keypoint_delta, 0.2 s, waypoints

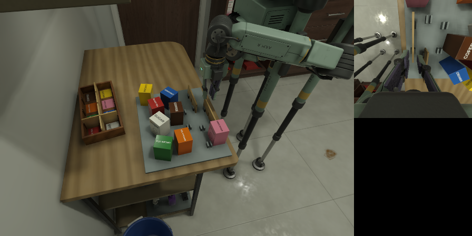R 126 503 566, 0 100 0, -97 0 -22, 19. Base. Camera 1410, 0 75 66, 100 -1 0

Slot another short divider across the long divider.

R500521500500500500500500500 B500500500
